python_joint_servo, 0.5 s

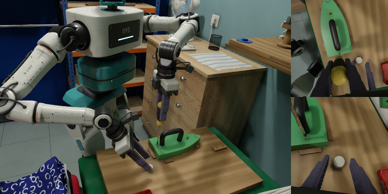R joints 14 63 -42 120 -130 45 7, 441 -209 767, 47 40 -79, 65 -76 0, 51. L joints 101 -6 -100 76 -77 82 134, 422 -103 922, 0 0 -100, 81 -59 0, 29. Torso joints 341. Base. Camera 762 -738 1395, -48 73 -49, 81 58 7
right.servo_j([0.241, 1.103, -0.733, 2.093, -2.272, 0.777, 0.119])
right.gripper.move(0.051)
left.servo_j([1.756, -0.110, -1.746, 1.322, -1.343, 1.428, 2.341])
left.gripper.move(0.029)
torso.move(0.341)
base.move(0.000, 0.000, 0.000)

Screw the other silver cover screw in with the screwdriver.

right.servo_j([0.243, 1.102, -0.734, 2.090, -2.270, 0.777, 0.116])
left.servo_j([1.741, -0.115, -1.764, 1.316, -1.349, 1.412, 2.432])
left.gripper.move(0.000)
